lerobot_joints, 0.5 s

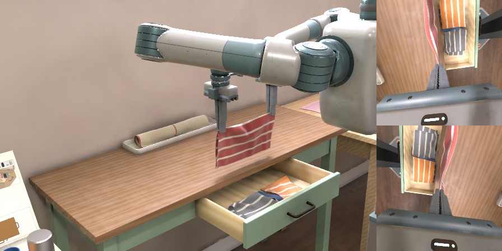R joints 93 34 -102 120 87 -80 -4, 505 -123 1051, 0 0 -100, 100 -1 0, 3. L joints 101 35 -112 120 90 -72 -7, 509 145 1051, 0 0 -100, -100 1 0, 2. Torso joints 844. Base. Camera -589 1182 1622, 73 -59 -34, -64 -77 -4
{"right_j1.pos": 92.9, "right_j2.pos": 34.0, "right_j3.pos": -101.7, "right_j4.pos": 119.9, "right_j5.pos": 87.0, "right_j6.pos": -79.9, "right_j7.pos": -3.6, "right_grip.pos": 2, "left_j1.pos": 100.7, "left_j2.pos": 34.9, "left_j3.pos": -111.8, "left_j4.pos": 120.1, "left_j5.pos": 89.8, "left_j6.pos": -72.2, "left_j7.pos": -7.0, "left_grip.pos": 2, "t1.pos": 843.9, "forward.pos": 0.0, "left.pos": 0.0, "turn_left.pos": 0.0}

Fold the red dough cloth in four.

{"right_j1.pos": 90.2, "right_j2.pos": 34.3, "right_j3.pos": -103.4, "right_j4.pos": 130.1, "right_j5.pos": 81.5, "right_j6.pos": -79.6, "right_j7.pos": 7.0, "right_grip.pos": 4, "left_j1.pos": 98.5, "left_j2.pos": 35.7, "left_j3.pos": -113.8, "left_j4.pos": 130.8, "left_j5.pos": 82.8, "left_j6.pos": -71.3, "left_j7.pos": 4.2, "left_grip.pos": 1, "t1.pos": 845.6, "forward.pos": 0.0, "left.pos": 0.0, "turn_left.pos": 0.0}
